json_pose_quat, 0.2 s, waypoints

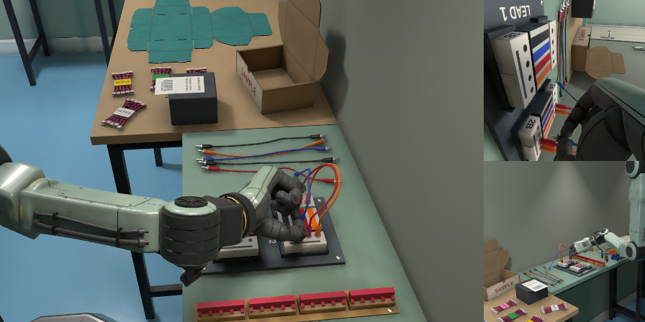R 572 -9 72, 83 4 -55, -1 100 5, 0, tips 22 44 129, 25 65 131, 8 54 76, -13 52 67. Base. Camera 416 -525 633, 8 77 -64, 100 -9 1
{"arm": {"position": [0.572, -0.009, 0.072], "rotation": [0.472, 0.010, 0.881, 0.026], "gripper": 0.000, "thumb": [0.022, 0.044, 0.129], "index": [0.025, 0.065, 0.131], "middle": [0.008, 0.054, 0.076], "ring": [-0.013, 0.052, 0.067]}, "base": [0.000, 0.000, 0.000]}

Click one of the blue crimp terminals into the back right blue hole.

{"arm": {"position": [0.572, -0.009, 0.071], "rotation": [0.475, 0.011, 0.880, 0.022], "thumb": [0.023, 0.050, 0.126], "index": [0.026, 0.059, 0.128]}}
